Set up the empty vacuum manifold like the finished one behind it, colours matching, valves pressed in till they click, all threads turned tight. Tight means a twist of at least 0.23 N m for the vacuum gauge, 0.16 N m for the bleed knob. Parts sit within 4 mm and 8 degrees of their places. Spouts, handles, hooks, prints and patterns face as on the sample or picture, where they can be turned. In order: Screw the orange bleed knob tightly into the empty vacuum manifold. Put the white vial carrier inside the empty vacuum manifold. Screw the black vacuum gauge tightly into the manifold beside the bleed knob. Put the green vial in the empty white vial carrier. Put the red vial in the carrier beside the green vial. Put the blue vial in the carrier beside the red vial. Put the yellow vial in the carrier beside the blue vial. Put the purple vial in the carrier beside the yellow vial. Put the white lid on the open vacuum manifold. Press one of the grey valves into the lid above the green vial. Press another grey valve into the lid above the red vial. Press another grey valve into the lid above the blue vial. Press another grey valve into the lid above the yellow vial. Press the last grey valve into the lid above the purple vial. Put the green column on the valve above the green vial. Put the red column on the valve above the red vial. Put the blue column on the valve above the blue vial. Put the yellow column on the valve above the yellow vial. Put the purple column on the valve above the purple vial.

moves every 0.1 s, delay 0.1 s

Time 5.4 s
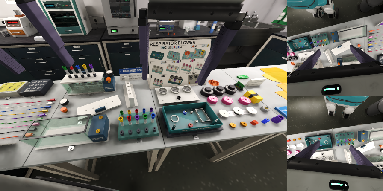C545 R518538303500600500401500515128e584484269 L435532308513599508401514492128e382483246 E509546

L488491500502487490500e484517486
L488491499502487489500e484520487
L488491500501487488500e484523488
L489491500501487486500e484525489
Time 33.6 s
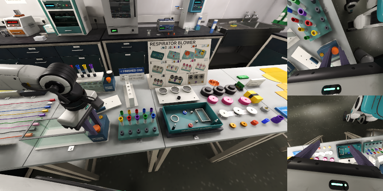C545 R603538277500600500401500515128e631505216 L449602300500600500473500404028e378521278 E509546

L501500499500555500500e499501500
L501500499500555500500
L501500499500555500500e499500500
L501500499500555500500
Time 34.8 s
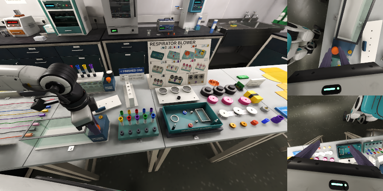C545 R603538277500600500401500515128e631505216 L449602300500600500454500589028e378522279 E509546

hold
L500500499500500500510
hold
hold
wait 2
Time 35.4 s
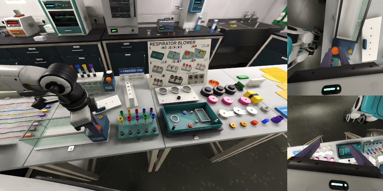C545 R603538277500600500401500515128e631505216 L449602299500600500456500590034e378522279 E509546

hold
L500500501500498500500
L500500501500481500500
L500500500500459500500e501496500
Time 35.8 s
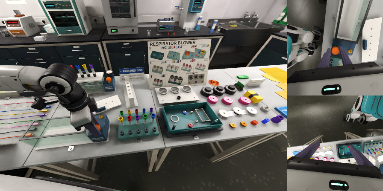C545 R603538277500600500401500515128e631505216 L449602299500600500452500588038e378522279 E509546

L500500500500448500500
L500500500500446500500
L500500500500445500500
L500500500500445500500e500499500
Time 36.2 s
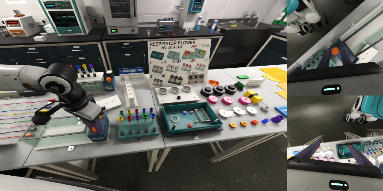C545 R603538277500600500401500515128e631505216 L449602299500600500404500529038e378521279 E509546

L500500500500445500500
L500500500500445500500e499497499
L500500500500446500500
L500500500500446500500
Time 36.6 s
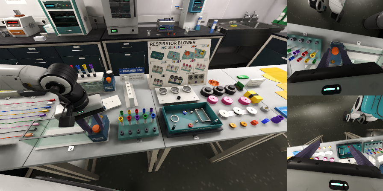C545 R603538277500600500401500515128e631505216 L449602300500600500414500449038e378521279 E509546

L500500500500445500500e499498499
L500500500500445500500
L500500500500445500500
L500500500500445500500
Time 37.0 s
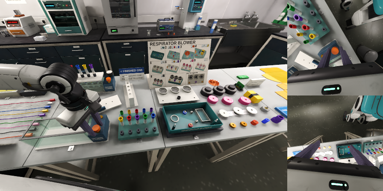C545 R603538277500600500401500515128e631505216 L449602299500600500480500402038e378520279 E509546

L500500500500445500500e499497499
L500500500500446500500
L500500500501446500500
L500500500500445500500e501499500
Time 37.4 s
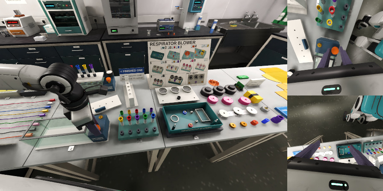C545 R603538277500600500401500515128e631505216 L449602300500600500558500419038e378520279 E509546

L500500500500445500500
L501500500500445500500
L500500499500445500500e501498500
L500500500500445500500
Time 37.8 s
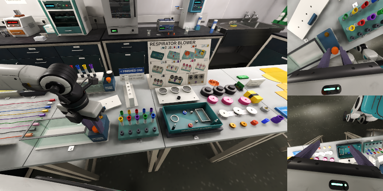C545 R603538277500600500401500515128e631505216 L449603299500600500599500489038e378520278 E509546

L500500500500446500500
L500500500500446500500e501498500
L500500500500445500500
L500500500500445500500
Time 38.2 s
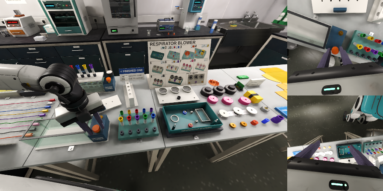C545 R603538277500600500401500515128e631505216 L449602299500600500575500566038e378519278 E509546

L500500500500445500500e502499501
L500500500500447500500
L500500500500464500500
L500500500499486500500
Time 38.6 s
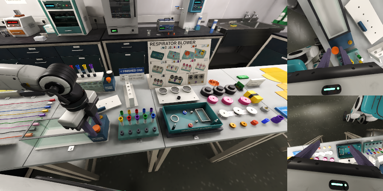C545 R603538277500600500401500515128e631505216 L449602299500600500507500600038e378519278 E509546

hold
L500500500500500500483
hold
hold
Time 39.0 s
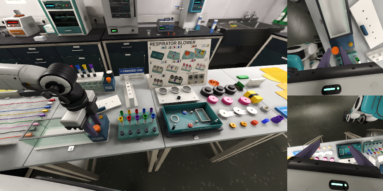C545 R603538277500600500401500515128e631505216 L449602299500600500501500600036e378519278 E509546

hold
L500500499500502500500
L500500499500519500500
L500500499500541500490e501498500
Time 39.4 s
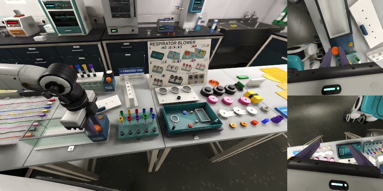C545 R603538277500600500401500515128e631505216 L449602300500600500505500600028e378519278 E509546

L500500499500552500500
L500500500500554500500
L500500500500555500500e499501500
L500500500500555500500
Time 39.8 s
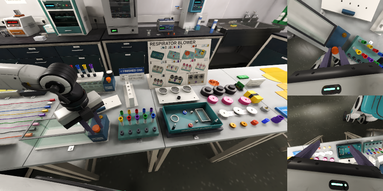C545 R603538277500600500401500515128e631505216 L449602299500600500573500568028e378520278 E509546

L500500500500555500500
L500500500500555500500e500499500
L500500500500555500500
L500500500500555500500
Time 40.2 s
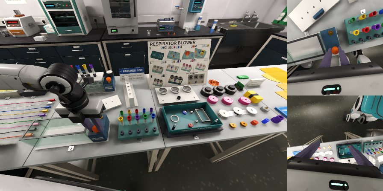C545 R603538277500600500401500515128e631505216 L449602299500600500600500491028e378520279 E509546

L501500500500555500500e499499500
L501500500500555500500
L501500500500555500500
L501500500500555499500
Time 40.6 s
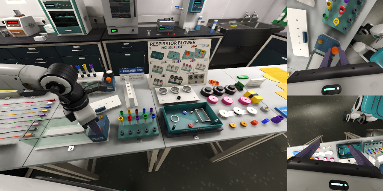C545 R603538277500600500401500515128e631505216 L449602299500600500560500420028e378520279 E509546

L501500500500555500500e499500500
L501500500500554500500
L501500499500554499500
L501500499500555500500e500501500
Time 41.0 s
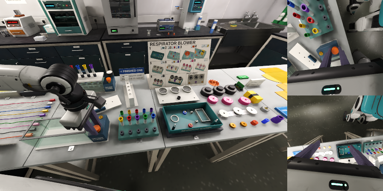C545 R603538277500600500401500515128e631505216 L449603300500600500482500402028e378521279 E509546

L501500499500555500500
L501500499500555500500e500499500
L501500499499555500500
L501500499499555500500
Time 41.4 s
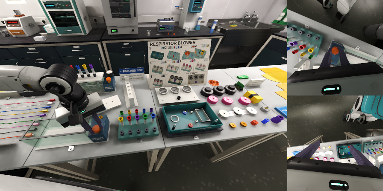C545 R603538277500600500401500515128e631505216 L449603300500600500415500447028e378521278 E509546

L501500499500555500500e500501500
L501500499500555500500
L500500499499555500500
L500500500500498500490
